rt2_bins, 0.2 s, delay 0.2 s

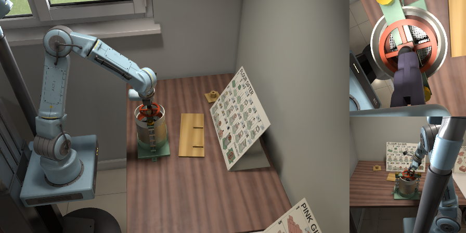R 455 162 255, 6 42 -91, 99 -16 -1, 0. Camera 468 -950 1153, 6 74 -67, 99 -12 -4

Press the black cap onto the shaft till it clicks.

0 127 129 129 103 132 126 255
